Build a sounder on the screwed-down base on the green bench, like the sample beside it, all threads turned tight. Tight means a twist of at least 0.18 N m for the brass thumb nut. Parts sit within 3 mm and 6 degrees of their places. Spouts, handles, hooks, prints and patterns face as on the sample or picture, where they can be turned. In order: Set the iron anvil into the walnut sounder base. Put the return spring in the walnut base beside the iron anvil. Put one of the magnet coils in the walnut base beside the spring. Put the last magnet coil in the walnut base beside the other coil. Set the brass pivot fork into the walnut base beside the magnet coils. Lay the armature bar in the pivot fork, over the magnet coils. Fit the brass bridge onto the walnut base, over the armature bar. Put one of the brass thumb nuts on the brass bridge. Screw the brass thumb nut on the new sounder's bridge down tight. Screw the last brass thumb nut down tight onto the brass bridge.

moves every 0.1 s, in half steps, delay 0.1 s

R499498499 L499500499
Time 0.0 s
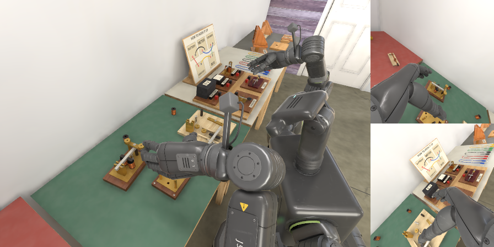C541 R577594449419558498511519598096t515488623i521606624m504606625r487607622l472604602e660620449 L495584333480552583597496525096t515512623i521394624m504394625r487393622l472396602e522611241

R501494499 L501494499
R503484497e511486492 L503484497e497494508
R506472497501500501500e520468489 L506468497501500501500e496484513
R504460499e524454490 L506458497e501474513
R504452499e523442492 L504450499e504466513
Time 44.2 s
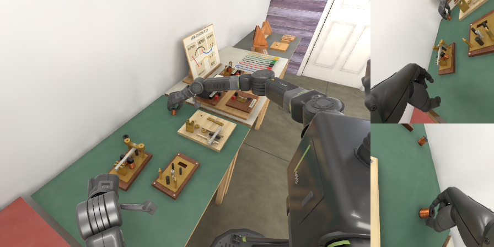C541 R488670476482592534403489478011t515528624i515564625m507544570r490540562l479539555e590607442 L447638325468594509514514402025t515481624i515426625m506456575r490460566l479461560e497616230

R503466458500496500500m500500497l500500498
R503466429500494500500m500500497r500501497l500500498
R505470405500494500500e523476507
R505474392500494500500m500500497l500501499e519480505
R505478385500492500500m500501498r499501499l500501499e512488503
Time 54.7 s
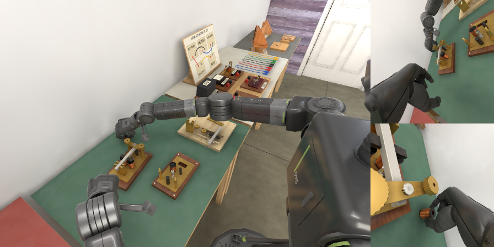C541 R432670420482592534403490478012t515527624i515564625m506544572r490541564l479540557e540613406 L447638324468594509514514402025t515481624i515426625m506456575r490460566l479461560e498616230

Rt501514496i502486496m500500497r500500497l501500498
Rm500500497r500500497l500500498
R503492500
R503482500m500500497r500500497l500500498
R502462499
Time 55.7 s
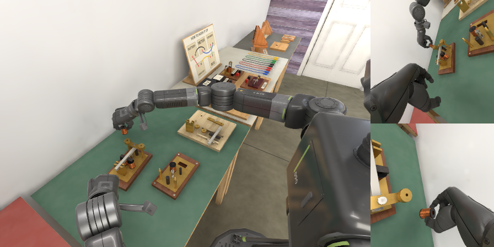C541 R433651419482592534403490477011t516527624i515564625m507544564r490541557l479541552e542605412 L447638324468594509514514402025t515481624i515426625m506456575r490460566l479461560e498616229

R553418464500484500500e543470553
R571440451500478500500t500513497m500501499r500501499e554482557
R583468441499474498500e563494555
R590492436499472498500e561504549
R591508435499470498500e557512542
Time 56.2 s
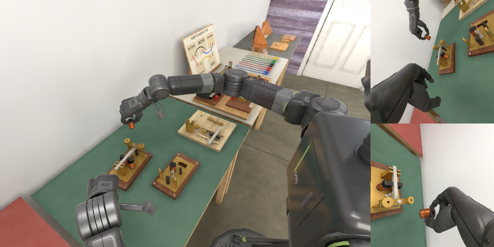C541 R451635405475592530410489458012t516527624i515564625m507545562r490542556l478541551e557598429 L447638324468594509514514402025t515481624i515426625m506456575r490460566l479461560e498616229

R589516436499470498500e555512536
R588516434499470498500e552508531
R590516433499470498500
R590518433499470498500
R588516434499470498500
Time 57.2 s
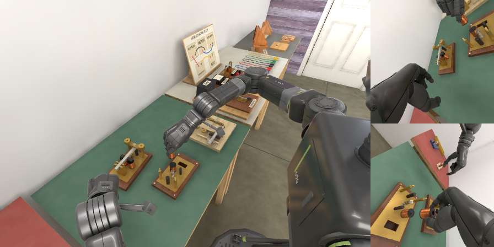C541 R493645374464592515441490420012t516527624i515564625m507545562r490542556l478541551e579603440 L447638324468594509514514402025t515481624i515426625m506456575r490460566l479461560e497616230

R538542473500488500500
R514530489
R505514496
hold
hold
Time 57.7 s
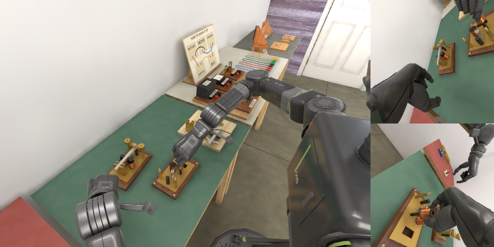C541 R500653369463592512447490416012t516527624i515564625m507545562r490542556l478541551e583606440 L447638324468594509514514402025t515481624i515426625m506456575r490460566l479461560e497616230

hold
R502498496502500499500
R502502496504500499500
R502504496504500499500
R503508498
R503508498
R503508500
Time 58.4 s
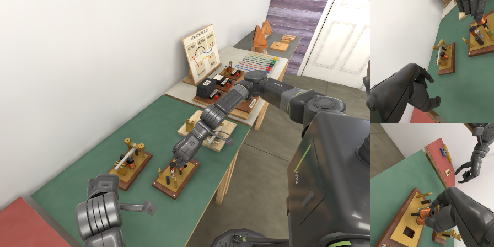C541 R500654368464592514447492416012t516527624i515564625m507545562r490542556l478541551e581607440 L447638324468594509514514402025t515481624i515426625m506456575r490460566l479461560e498616230

R503508500
R503510500
R502508499
R502508499
R502508499
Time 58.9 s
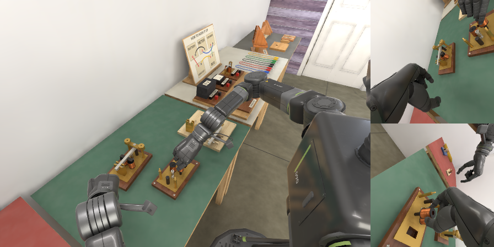C541 R500657368464592514447492416012t516527624i515564625m507545562r490542556l478541551e582608440 L447638324468594509514514402025t515481624i515426625m506456575r490460566l479461560e498616230

R502508499
R502508499
R502508499
R502508499
R502508499t499514496
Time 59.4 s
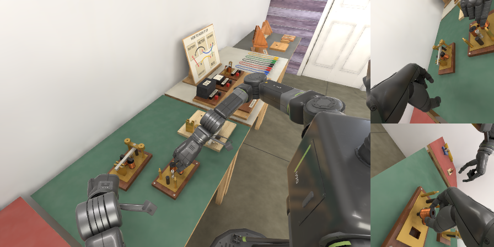C541 R500660368464592514447492416012t516527624i515564625m507545562r490542556l478541551e582610439 L447638324468594509514514402025t515481624i515426625m506456575r490460566l479461560e498616230

R502508499
R503508500
R503508500
R502508499
R502508499
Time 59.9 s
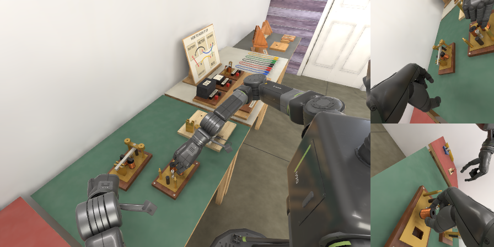C541 R500663368464592514447492416012t514527624i515564625m507545562r490542556l478541551e582611439 L447638324468594509514514402025t515481624i515426625m506456575r490460566l479461560e498616230

R502508499
hold
hold
hold
Rt500507498i501493498
Rt500499500i500499500
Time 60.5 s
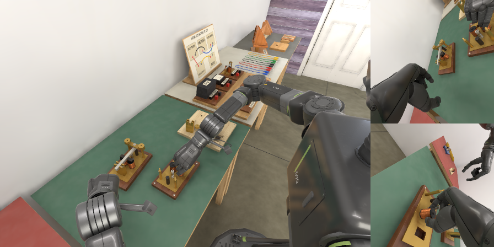C541 R500664368464592514447492416012t514527624i515564625m507545562r490542556l478541551e582612439 L447638324468594509514514402025t515481624i515426625m506456575r490460566l479461560e498616230

Ri500501500
Rt500499500i500502500
Rt500499500i500502500
Rt500498500i500503500
Rt500497500i500503500
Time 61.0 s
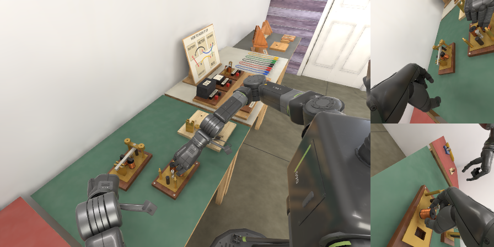C541 R500664368464592514447492416017t514524624i515567626m507545562r490542556l478541551e582612439 L447638324468594509514514402025t515481624i515426625m506456575r490460566l479461560e498616230

Rt500498500i500504500m500499502r500499502l500499502
Rm500498507r500499504
Rt501500500m500498507l500498505
R502488499m500499507r500499506
R502470499m500500505l500500502
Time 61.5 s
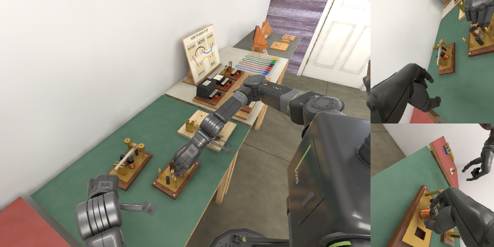C541 R500664368464592514447492416019t515522624i515571626m507543569r490541560l478540555e582612439 L447638324468594509514514402025t515481624i515426625m506456575r490460566l479461560e498616230

R503452513499508498500m500500502r500499505l501500502
R507442538496522495500m500500502r500500502
R510448563492538493500t500495500i500505500m500500502r500500502
R512462581488550491500t500491500i500509500l500500502e549472518
R514476590485556491500
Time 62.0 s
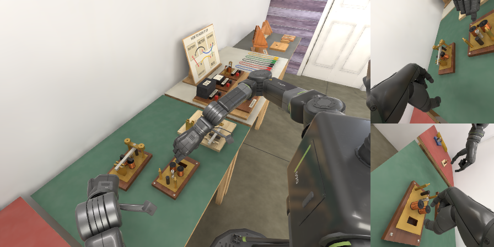C541 R502653378470594517431491428023t515520624i515574626m507543573r490540566l479539558e587607441 L447638324468594509514514402025t515481624i515426625m506456575r490460566l479461560e498616230

R515482595487556493500
R515484595485556494500
R515486595485556497500
R515486595485558497500
R515486595486556498500
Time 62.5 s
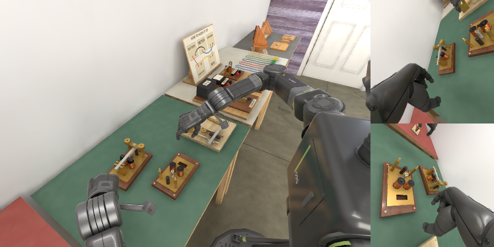C541 R506649405485598514403489477032t515514624i515580626m507543574r490540566l478539559e604601445 L447638324468594509514514402025t515481624i515426625m506456575r490460566l479461560e497616230

R515486595486556501500
R517488593484556502500
R516492589485554504500
R515502585486552505500
R513512566491540505500
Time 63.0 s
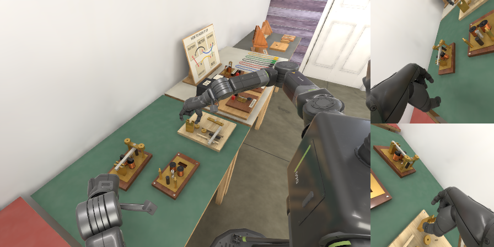C541 R509647427488599507404487523033t515514624i515580626m507543574r490540566l478539559e612599445 L447638325468594509514514402025t515481624i515426625m506456575r490460566l479461560e497616230

R509522541495526504500
R503520518498512501500
R502510506
hold
hold
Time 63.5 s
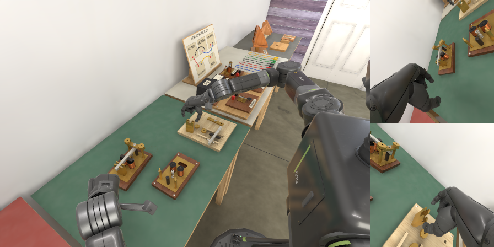C541 R511651435488599505409486539033t515514624i515580626m507543574r490540566l478539559e615599444 L447638325468594509514514402025t515481624i515426625m506456575r490460566l479461560e497616230

hold
hold
R501496494
hold
R499496496
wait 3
R502506499
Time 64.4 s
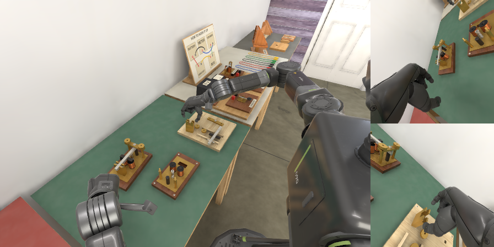C541 R511651435488599505409486539033t515514624i515580626m507543574r490540566l478539559e615599444 L447638325468594509514514402025t515481624i515426625m506456575r490460566l479461560e497616230

R502516499
R500524497
R500526497t500503500i500497500
R503524498t500506500i500495500
R502518499i500495500
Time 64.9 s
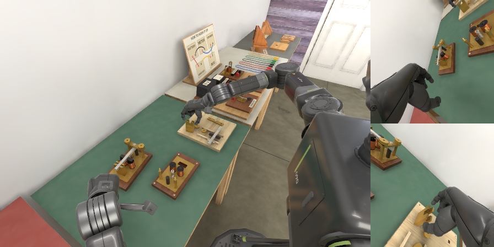C541 R511656435488599505409486539031t515515624i515578626m507543574r490540566l478539559e614600444 L447638325468594509514514402025t515481624i515426625m506456575r490460566l479461560e497616230

R502510499t500504500i500494500
Rt500504500i500494500
Ri500494500
Rt500502500i500496499
Rt500509498i501489497m500501498r500500498l501500499
Rt501517496i502482495m500500497r500500497l501500497
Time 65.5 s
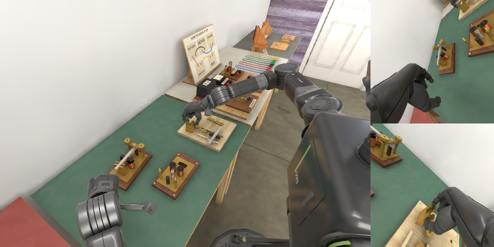C541 R511658435488599505409486539023t515519624i515572626m507543574r490540566l478539559e614601444 L447638325468594509514514402025t515481624i515426625m506456575r490460566l479461560e497616230

Rt502520496i503480495m500500497
Rt502520496i503480495m500500497r500500497l501500497
R502496496501500502500m500500497r500500497
Rm500500497l500500498
Rm500500497r500500497l500500498
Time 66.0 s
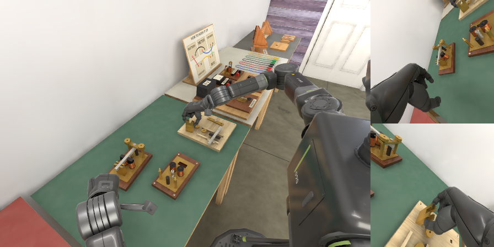C541 R511658435487599506409486539021t515521624i515571625m507543569r490540561l479539555e614601444 L447638325468594509514514402025t515481624i515426625m506456575r490460566l479461560e497616230

hold
R502492499m500500497r500501497l500501498
R502482499
R498474484500502500500e494490502
R494470459500504500500t501520495m500501498r499501498l500501499
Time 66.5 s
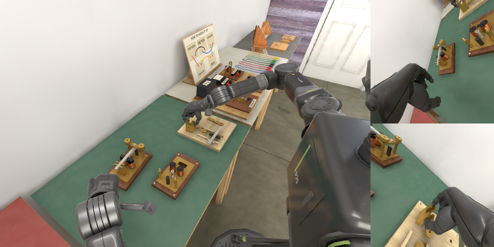C541 R511657435487599506409486539021t515521624i516570625m507543565r490541558l479540552e614600444 L447638325468594509514514402025t515481624i515426625m506456575r490460566l479461560e497616230

R488472429500506500500
R485480405500506500500
R482484392501508502500m500501499r500502499l500501499
R483488389501510502500
R482490388500510500500
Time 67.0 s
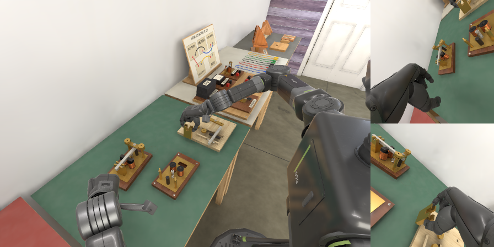C541 R507653414487599506412486545022t515521624i516570625m507545563r490542556l478542551e599606444 L447638325468594509514514402025t515481624i515426625m506456575r490460566l479461560e497616230

R482492388500508500500e394534473
R483494389500508500500e393532466
R484496394500508500500e392532455
R487504411500506500500e412530454
R492512441500504500500e443524466
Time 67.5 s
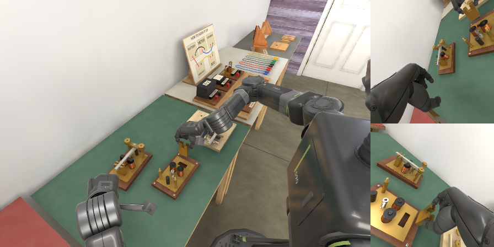C541 R502652386487599507416486552022t515521624i516570625m507545563r490543556l478542551e572615434 L447638324468594509514514402025t515481624i515426625m506456575r490460566l479461560e497616230

R498514471e473514481
hold
R502498499
hold
hold
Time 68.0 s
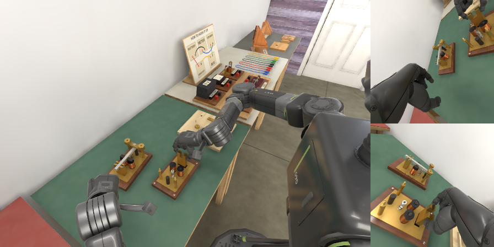C541 R501655381488599507416486553022t515521624i516570625m507545563r490543556l478542551e569617432 L447638324468594509514514402025t515481624i515426625m506456575r490460566l479461560e497616230

hold
Rt503520495
R503496500
R502498503
hold
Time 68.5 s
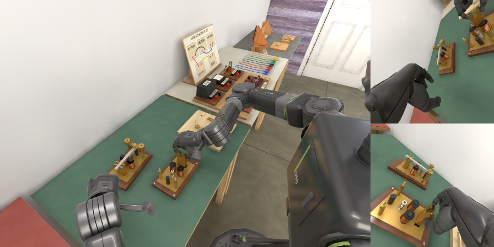C541 R501655381488599507416486553022t516520624i516570625m507545563r490543556l478542551e569617432 L447638324468594509514514402025t515481624i515426625m506456575r490460566l479461560e497616230

R503496500
hold
hold
hold
R503498500499500498500
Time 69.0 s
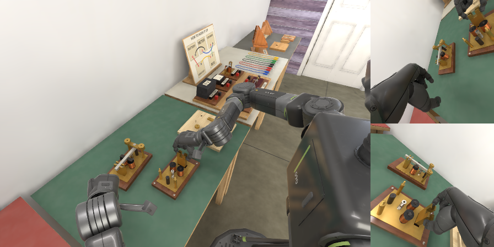C541 R501655381488599507416486553022t516520624i516570625m507545563r490543556l478542551e569617432 L447638324468594509514514402025t515481624i515426625m506456575r490460566l479461560e497616230

R502500503498500497500
R502502503
R503504500
R503508498
R502508499
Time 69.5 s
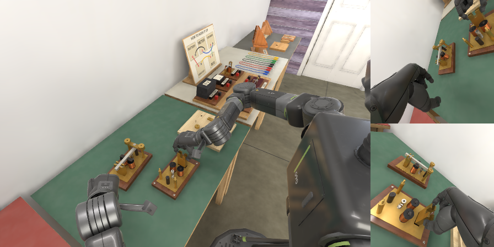C541 R501657381489599506416488553022t516520624i516570625m507545563r490543556l478542551e570617432 L447638324468594509514514402025t515481624i515426625m506456575r490460566l479461560e497616230

R502506499
R502508499
R502508499t500521495i502481495
R503506500
R503502500
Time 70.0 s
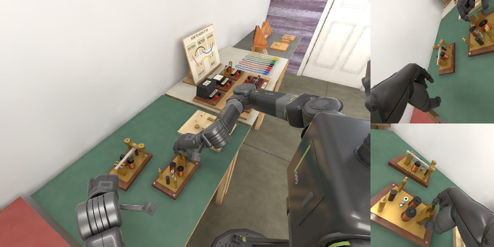C541 R501660381489599506416488553022t516520624i515570625m507545563r490543556l478542551e571619432 L447638324468594509514514402025t515481624i515426625m506456575r490460566l479461560e497616230

hold
hold
R502498499t501515497i502485497
Rt500505499i500495499
Rt500499500i500501500
Rt500499500i500501500
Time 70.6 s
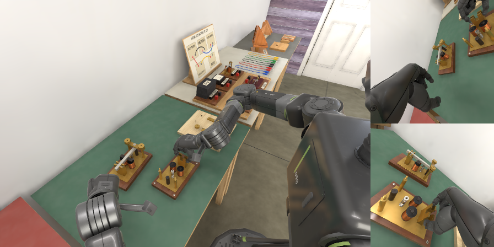C541 R501660381489599506416488553024t515519624i515572626m507545563r490543556l478542551e571619432 L447638324468594509514514402025t515481624i515426625m506456575r490460566l479461560e497616230

Rt500498500i500502500
Rt500498500i500502500
Rt500495500i500506500m500499502r500499501l500499501
Rt500496500m500499505r500499502
Rt500498500m500499506r500498506l500499504
Rm500500506r500499504l501497505
R502496499t500501500m499500506r500497504l501498506
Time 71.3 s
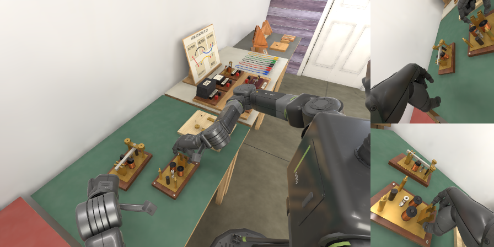C541 R501660381489599506416488553031t515514624i515578626m507544568r490541560l478541553e571619432 L447638324468594509514514402025t515481624i515426625m506456575r490460566l479461560e497616230

R503486500m499500505r500499505
R502470499l500501503
R502452499l500500502
R502442499
R503448500r500500501e490472503
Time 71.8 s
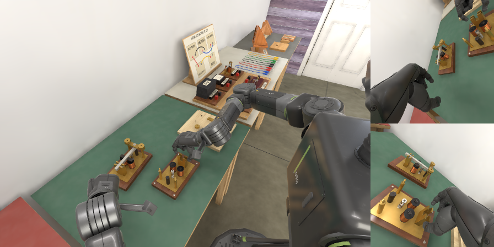C541 R501654381489599506416488553031t515515624i515579626m506544574r490540565l478539559e569616432 L447638324468594509514514402025t515481624i515426625m506456575r490460566l479461560e497616230

R503462500m500500501
R503480500
R502492499
hold
hold
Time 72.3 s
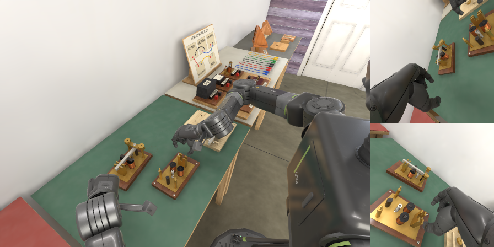C541 R501647381489599506416488553031t515515624i515579626m506544574r490540566l478539560e568613433 L447638324468594509514514402025t515481624i515426625m506456575r490460566l479461560e497616230

hold
Rt500499500i500501500
Rt500493501i501508501m500501509
Rt500484501i503514501m499514535
Rt500477499i506522499m499536547
Rt500480498i507518498m499557538
Ri506512498m501543517
Rm502529503
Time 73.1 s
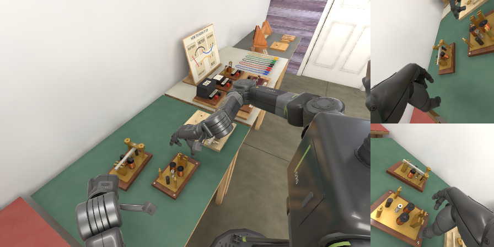C541 R501647381489599506416488553090t515490624i522603625m505588626r490540566l478539560e568613433 L447638324468594509514514402025t515481624i515426625m506456575r490460566l479461560e497616230

Rm502512499
hold
Rm500502499
hold
hold
R514500515500500497500t500506501i500499500m500498500
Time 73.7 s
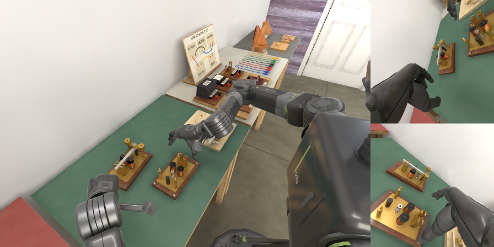C541 R501647381489599506416488553096t515488623i524604625m506606625r490540566l478539560e568613433 L447638324468594509514514402025t515481624i515426625m506456575r490460566l479461560e497616230

R529502531504502495500t500511501i500493500m500492500
R549506551505502494500t500515501i500489500m500487500
R564510567505502491500t500513500m500487500
R574512577506502488500t500512500i500491499m500488500
R576512578507500487500t500513500i500488500m500488500e604466536
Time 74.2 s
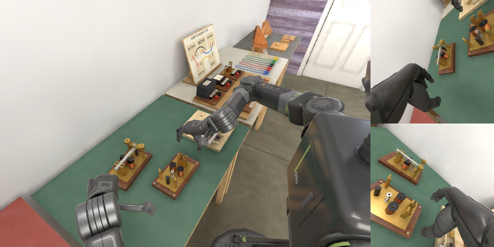C541 R512649393495599510416491553072t515505624i524592625m506592625r490540566l478539560e585610440 L447638324468594509514514402025t515481624i515426625m506456575r490460566l479461560e497616230

R574512579509500488500t500516500i500488500m500488500
R574512579507502489500t500513500i500488500m500488500
R576516578506502488500t500510500i500488500m500488500
R574518577507500487500t500507500i500488500m500488500
R570524575509500488500t500502500i500495500m500495500
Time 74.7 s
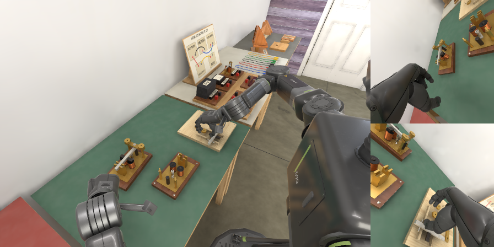C541 R532653414506599516416497554034t515524624i524573625m506573625r490540566l478539560e613600445 L447638324468594509514514402025t515481624i515426625m506456575r490460566l479461560e497616230

R564528567507500489500t500503500i500495500m500495500
R547532547i500498500m500499500
R525530526502500496500t501509498i500495499m500495499r500501498l501501498
R510518510t500502500i500499500m500499500r500501500l501500500
R503506500t500499500r500500501
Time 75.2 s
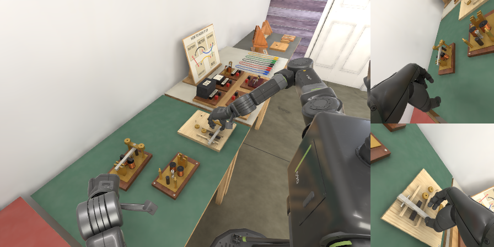C541 R545661428513597520415500553020t516531624i524565625m506566625r490541565l479539559e626594443 L447638324468594509514514402025t515481624i515426625m506456575r490460566l479461560e497616230

Rr500500501
hold
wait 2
R499498498
R498498497
hold
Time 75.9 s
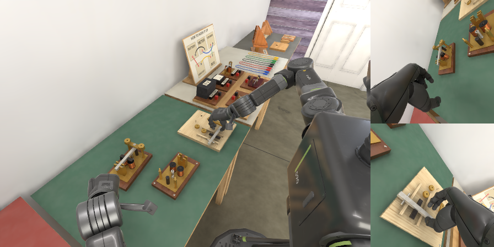C541 R545662428513597520415500553023t515528624i524566625m506567625r490540566l479539560e626594443 L447638325468594509514514402025t515481624i515426625m506456575r490460566l479461560e497616230

R499496498
hold
hold
hold
R500512497
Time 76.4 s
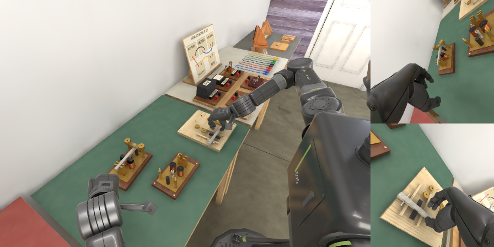C541 R544661428513597520415500553023t515528624i524566625m506567625r490540566l479539560e626595443 L447638324468594509514514402025t515481624i515426625m506456575r490460566l479461560e497616230

R499524498t500503500i500497500m500498500
R500530497t500505500i500495500m500495500
R502524499i500495500
R502514499t500504500i500495500m500495500
Rt500504500i500495500m500495500
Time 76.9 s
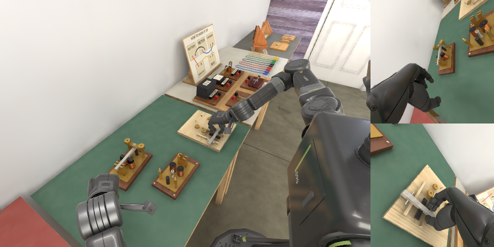C541 R544667428513597520415500553014t515532624i524561625m506562625r490540566l479539560e625596443 L447638325468594509514514402025t515481624i515426625m506456575r490460566l479461560e497616230

Ri500495500m500495500
Rt500504500i500494500m500495500
Rt500501500i500498500m500499500
Rt501509497i499496498m500497498r500500499l500500499
Rt501517494i498493496m499494496r500500497l500500497
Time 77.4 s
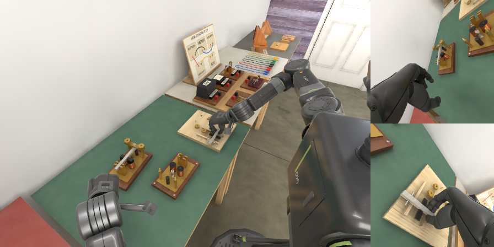C541 R544667428513597520415500553009t515533625i524557626m506558625r490540566l479539560e625596443 L447638324468594509514514402025t515481624i515426625m506456575r490460566l479461560e497616230

Rt502521492i498491496m499491496
R500498497503500500500i498490496r500500497l501500497
Rm500491496r500500497l501501497
R499498498500500500500
Rr500500497l500500498
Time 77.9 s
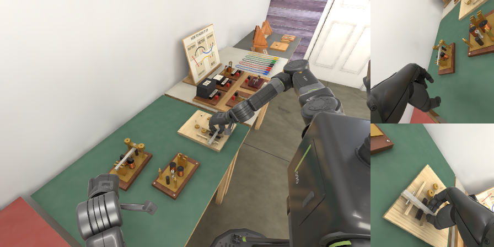C541 R544668428513597521415500553006t515535624i524557625m506557625r490540561l479540555e624597443 L447638325468594509514514402025t515481624i515426625m506456575r490460566l479461560e497616230

Rr500500497l500500498
R500492497
R500484497r500501498l500501498
R498470494500494500500
R493458488500486500500
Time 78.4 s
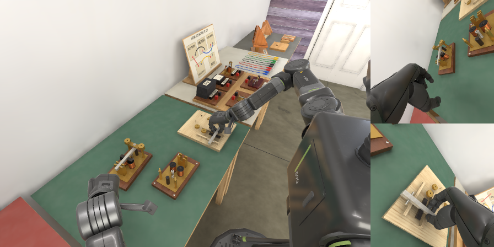C541 R544665427513597521415500552006t515535624i524557625m507557625r491541558l479540552e625596443 L447638325468594509514514402025t515481624i515426625m506456575r490460566l479461560e497616230

R484454477500470500500r499501499l500501499
R474462467500454500500
R469472460500444500500
R468480459501440502500r500501499
R470486458501440502500
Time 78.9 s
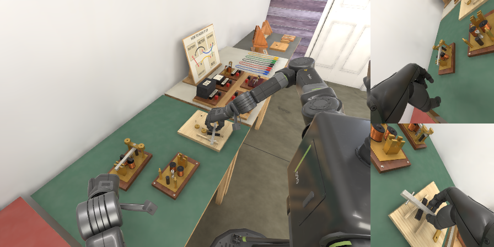C541 R538657420505597524402500520006t515535624i524557625m507557625r490542557l478541551e627594443 L447638324468594509514514402025t515481624i515426625m506456575r490460566l479461560e497616230

R470488458500440500500
R467490457500440500500
R465490458498440501500
R468490459498440501500
R469488460500440500500
